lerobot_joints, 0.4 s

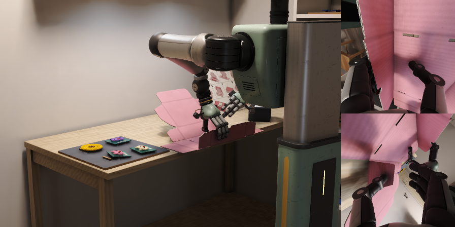R joints 68 48 -80 66 -67 51 -36, 559 -194 89, -13 87 -47, -78 20 59, 49, tips 0 -34 145, 23 33 147, 0 33 147, -23 33 147. L joints 94 6 -115 88 -59 23 1, 434 -43 31, -30 -15 -94, 94 11 -32, 49, tips 0 34 144, 23 -33 146, 0 -33 147, -23 -33 146. Torso joints 697. Base. Camera -1130 1235 563, 81 -54 -21, -55 -83 -1
{"right_j1.pos": 67.9, "right_j2.pos": 47.8, "right_j3.pos": -80.4, "right_j4.pos": 66.4, "right_j5.pos": -66.7, "right_j6.pos": 50.7, "right_j7.pos": -36.1, "right_grip.pos": 39, "right_thumb_x.pos": 0.0, "right_thumb_y.pos": -34.0, "right_thumb_z.pos": 145.3, "right_index_x.pos": 23.0, "right_index_y.pos": 33.5, "right_index_z.pos": 146.6, "right_middle_x.pos": 0.0, "right_middle_y.pos": 33.0, "right_middle_z.pos": 146.5, "right_ring_x.pos": -23.0, "right_ring_y.pos": 32.8, "right_ring_z.pos": 146.5, "left_j1.pos": 93.8, "left_j2.pos": 6.5, "left_j3.pos": -115.0, "left_j4.pos": 88.1, "left_j5.pos": -59.3, "left_j6.pos": 23.0, "left_j7.pos": 1.1, "left_grip.pos": 39, "left_thumb_x.pos": 0.0, "left_thumb_y.pos": 33.5, "left_thumb_z.pos": 144.0, "left_index_x.pos": 23.0, "left_index_y.pos": -33.1, "left_index_z.pos": 146.4, "left_middle_x.pos": 0.0, "left_middle_y.pos": -32.9, "left_middle_z.pos": 146.6, "left_ring_x.pos": -23.0, "left_ring_y.pos": -32.7, "left_ring_z.pos": 146.4, "t1.pos": 696.7, "forward.pos": 0.0, "left.pos": 0.0, "turn_left.pos": 0.0}

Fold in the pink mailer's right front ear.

{"right_j1.pos": 74.0, "right_j2.pos": 52.3, "right_j3.pos": -89.7, "right_j4.pos": 63.1, "right_j5.pos": -69.9, "right_j6.pos": 54.9, "right_j7.pos": -32.7, "right_grip.pos": 40, "right_thumb_x.pos": 0.0, "right_thumb_y.pos": -34.5, "right_thumb_z.pos": 145.4, "right_index_x.pos": 23.0, "right_index_y.pos": 33.5, "right_index_z.pos": 146.5, "right_middle_x.pos": 0.0, "right_middle_y.pos": 32.5, "right_middle_z.pos": 146.5, "right_ring_x.pos": -23.0, "right_ring_y.pos": 32.5, "right_ring_z.pos": 146.5, "left_j1.pos": 92.8, "left_j2.pos": 6.1, "left_j3.pos": -115.5, "left_j4.pos": 86.4, "left_j5.pos": -58.9, "left_j6.pos": 24.0, "left_j7.pos": 0.0, "left_grip.pos": 49, "left_thumb_x.pos": 0.0, "left_thumb_y.pos": 49.1, "left_thumb_z.pos": 145.5, "left_index_x.pos": 23.0, "left_index_y.pos": -31.5, "left_index_z.pos": 145.8, "left_middle_x.pos": 0.0, "left_middle_y.pos": -30.6, "left_middle_z.pos": 146.2, "left_ring_x.pos": -23.0, "left_ring_y.pos": -29.6, "left_ring_z.pos": 145.7, "t1.pos": 696.4, "forward.pos": 0.0, "left.pos": 0.0, "turn_left.pos": 0.0}
